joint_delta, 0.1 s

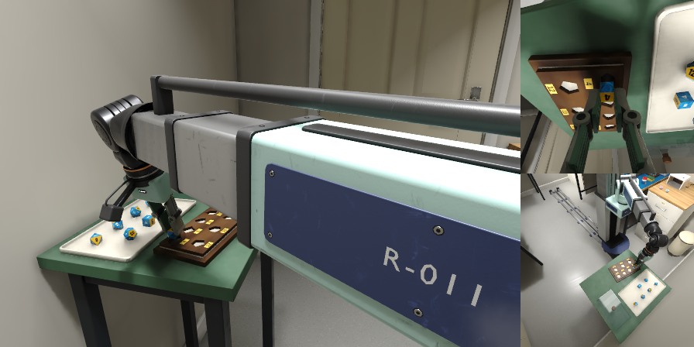R joints 29 93 97 81 -19 -86 70, 593 -390 57, -5 -34 -94, 99 -15 0, 15. Torso joints 567. Base. Camera 274 89 337, 26 -92 -31, -96 -26 -2

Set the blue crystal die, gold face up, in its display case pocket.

R500494500500500506502494 B500500500
